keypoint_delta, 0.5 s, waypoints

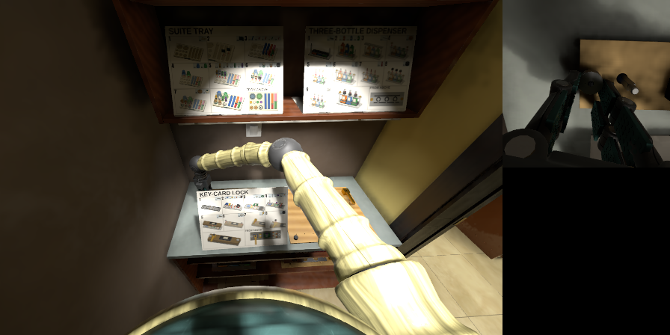R -269 774 658, 0 100 0, 98 0 -21, 26. Base. Camera 842, 0 65 76, 100 0 0

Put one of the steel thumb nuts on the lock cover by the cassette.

R500502500486500504515500497 B500500500
